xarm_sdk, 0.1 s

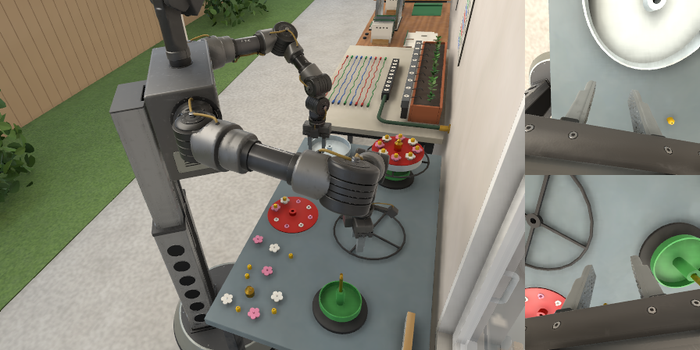R 464 -338 939, -1 0 -100, -16 -99 0, 50. L 505 225 890, -3 -4 -100, 85 -52 0, 46. Base. Camera 138 -1029 1805, 8 78 -62, 98 -17 -10
right.set_servo_cartesian([464.2, -338.4, 938.6, 179.8, 0.4, -9.1])
right.set_gripper_position(383)
left.set_servo_cartesian([505.4, 224.5, 890.4, -179.8, 3.0, 58.6])
left.set_gripper_position(353)
base.move(0.0, 0.0, 0.0)

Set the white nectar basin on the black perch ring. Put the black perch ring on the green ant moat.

right.set_servo_cartesian([502.4, -291.0, 905.8, 180.1, -0.1, -8.9])
left.set_servo_cartesian([541.3, 258.0, 885.4, -180.0, 1.5, 58.2])
base.move(-0.1, 0.0, 0.0)
